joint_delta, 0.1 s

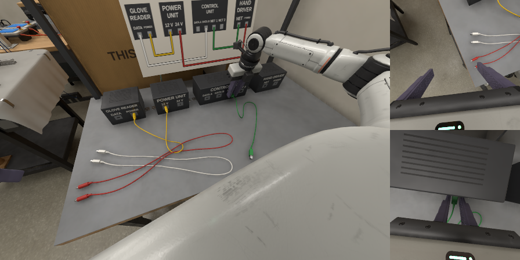R joints 79 69 -78 87 80 -79 28, 528 -465 48, 23 -4 -97, -18 -98 0, 26. L joints 95 74 -76 116 96 -92 17, 435 325 172, 23 -11 -97, -42 -91 0, 128. Torso joints 272. Base. Head -29 52. Camera 136 -36 454, 54 -29 -79, -48 -88 0

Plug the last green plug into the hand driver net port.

R508505506509503486502500
